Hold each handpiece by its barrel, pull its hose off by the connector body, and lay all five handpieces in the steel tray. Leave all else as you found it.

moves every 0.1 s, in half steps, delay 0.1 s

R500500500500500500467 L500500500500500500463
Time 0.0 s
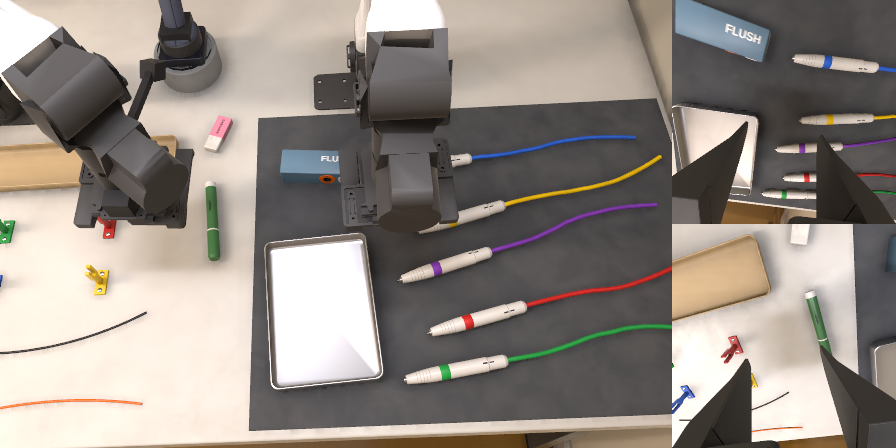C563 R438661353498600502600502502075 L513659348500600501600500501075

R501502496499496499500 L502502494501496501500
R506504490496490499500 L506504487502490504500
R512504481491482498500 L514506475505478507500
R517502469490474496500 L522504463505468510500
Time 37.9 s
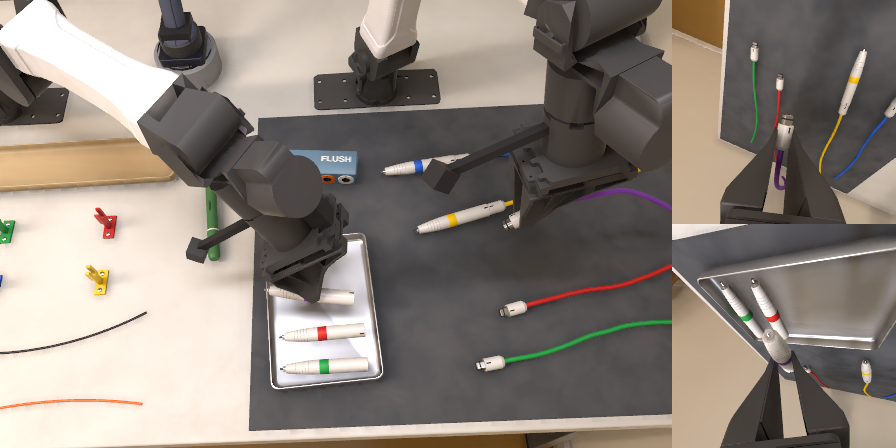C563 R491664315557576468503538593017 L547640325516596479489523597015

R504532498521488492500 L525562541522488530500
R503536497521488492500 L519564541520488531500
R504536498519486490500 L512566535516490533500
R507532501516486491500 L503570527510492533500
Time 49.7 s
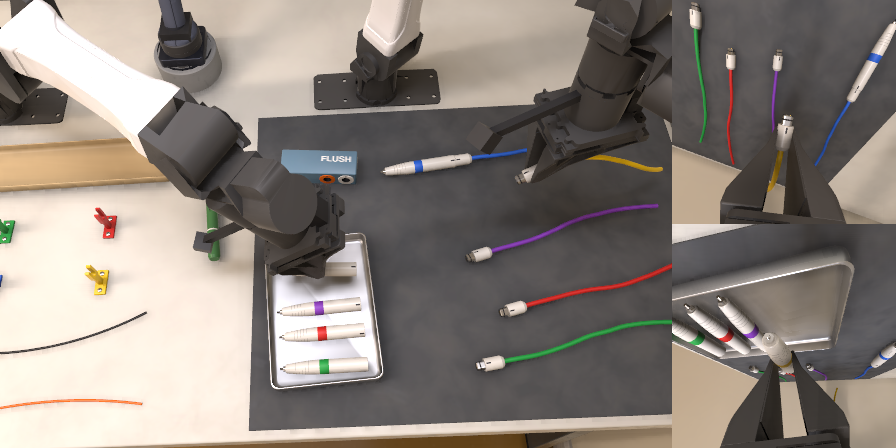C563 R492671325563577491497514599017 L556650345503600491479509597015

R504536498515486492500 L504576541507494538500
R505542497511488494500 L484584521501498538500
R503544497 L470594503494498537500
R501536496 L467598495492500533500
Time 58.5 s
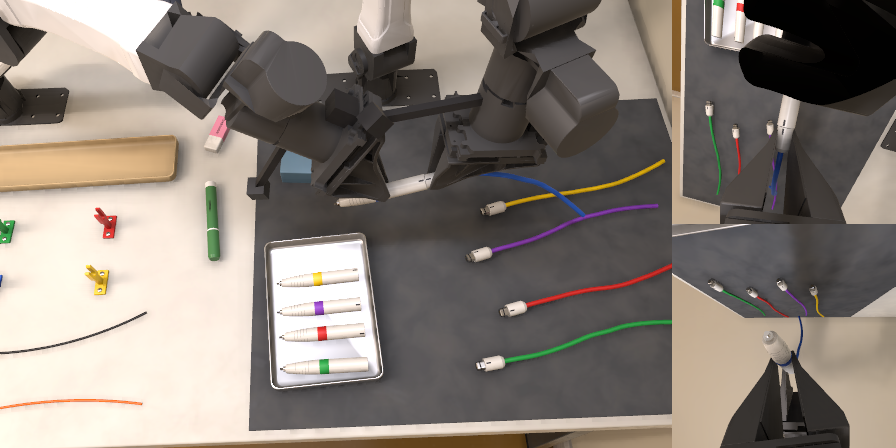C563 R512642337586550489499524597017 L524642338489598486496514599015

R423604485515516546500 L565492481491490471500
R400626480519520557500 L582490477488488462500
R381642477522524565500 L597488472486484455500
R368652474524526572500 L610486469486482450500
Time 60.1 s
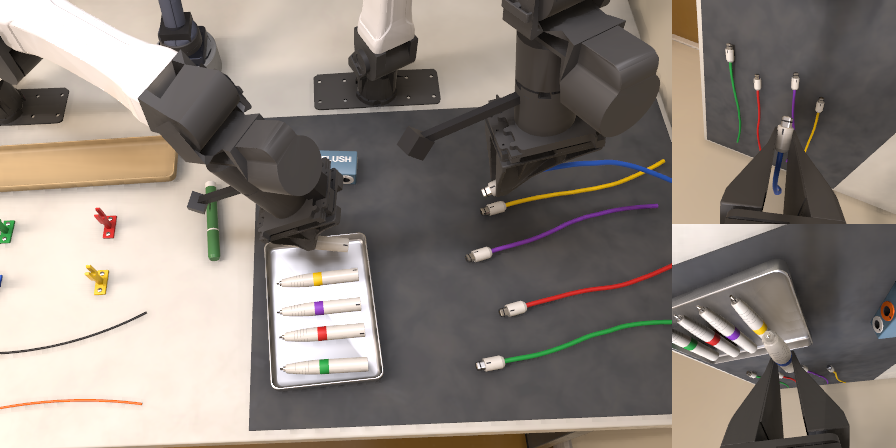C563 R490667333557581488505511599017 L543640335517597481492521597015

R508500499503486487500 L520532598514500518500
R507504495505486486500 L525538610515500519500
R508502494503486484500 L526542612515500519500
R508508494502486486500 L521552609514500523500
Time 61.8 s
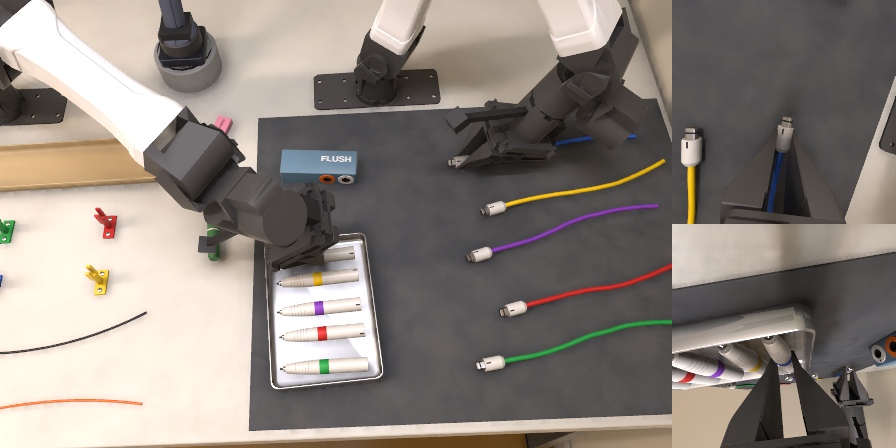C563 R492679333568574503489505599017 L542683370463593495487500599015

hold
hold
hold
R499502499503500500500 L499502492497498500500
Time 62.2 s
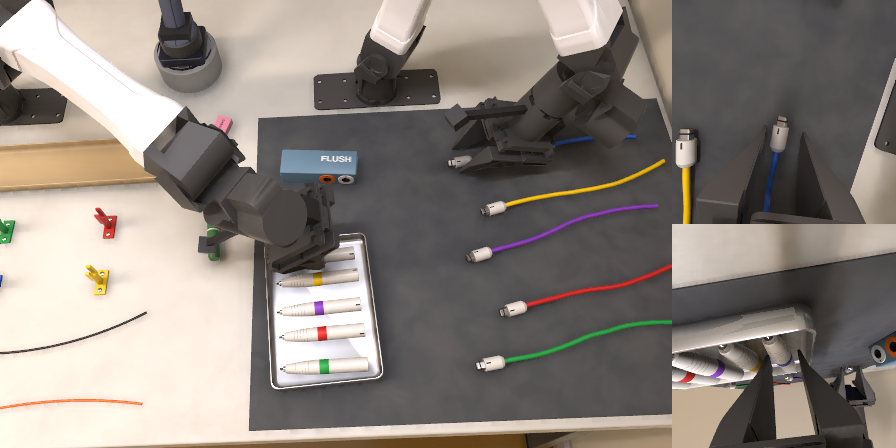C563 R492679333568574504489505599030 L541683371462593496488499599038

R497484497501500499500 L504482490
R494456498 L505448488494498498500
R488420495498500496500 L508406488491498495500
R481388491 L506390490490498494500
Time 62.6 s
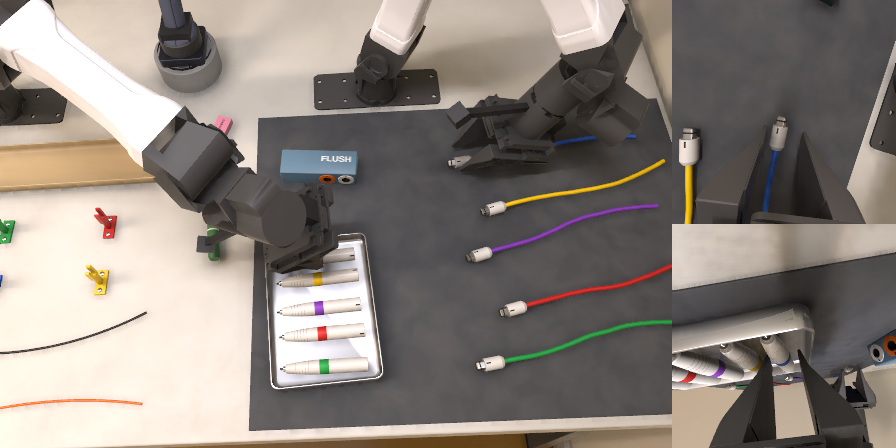C563 R491678333567574504489504599030 L541680371461592496488499599038

R468370493 L502398491491500495500
R461374495495498493500 L497422497491500498500
R456394501 L497446500
R460422502 L500466500
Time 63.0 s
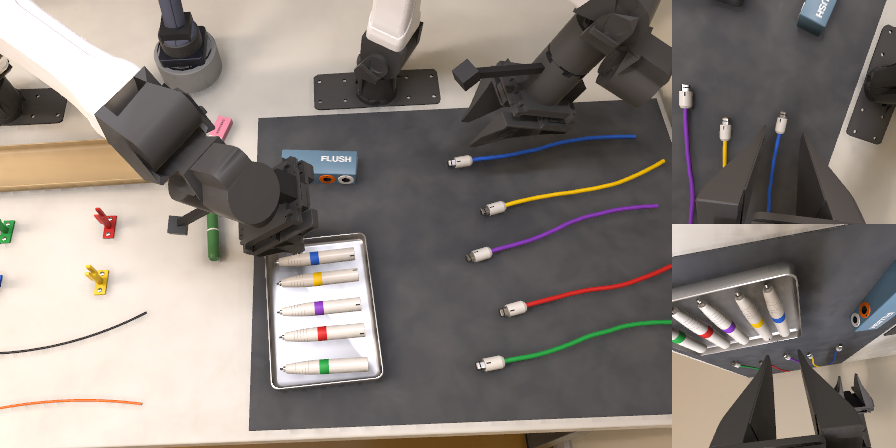C563 R485661332567574504489505599030 L542662370464593491487504599038

R470446503 L501482499496500499500
R479468503 L501490499
hold
hold
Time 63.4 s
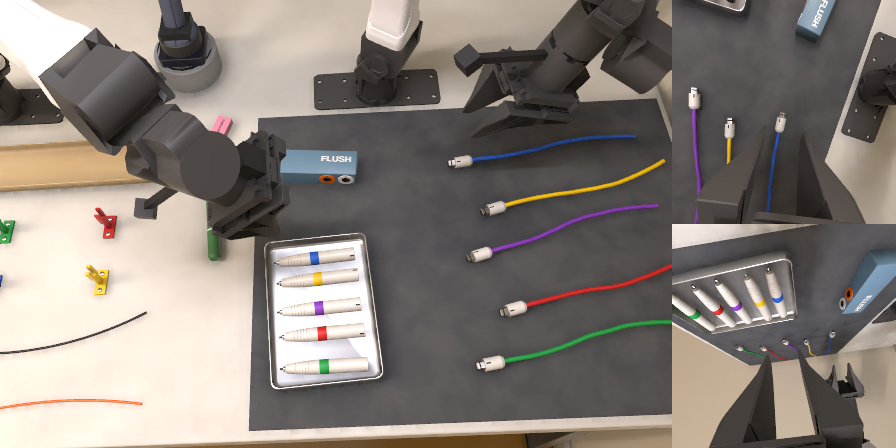C563 R479651332568573503489506599030 L542658370464593490487505599038

hold
R495488503
hold
hold
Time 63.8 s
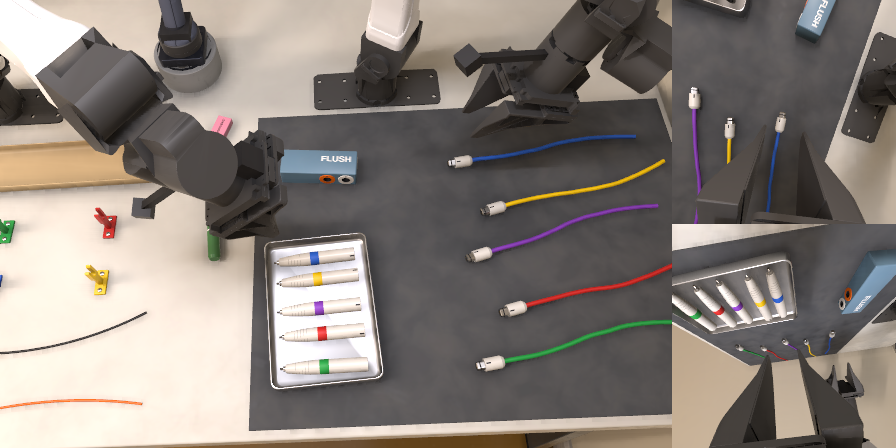C563 R479651332568573503489506599030 L542658370464593490487505599038

hold
hold
hold
hold
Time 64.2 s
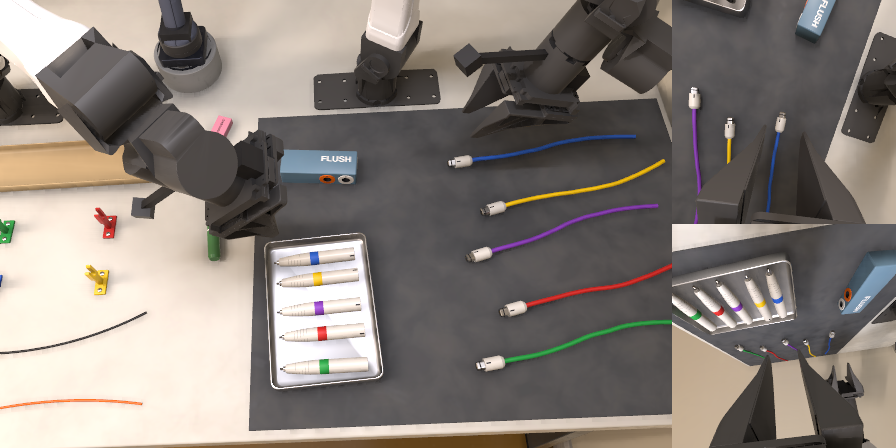C563 R479651332568573503489506599030 L542658370464593490487505599038

done
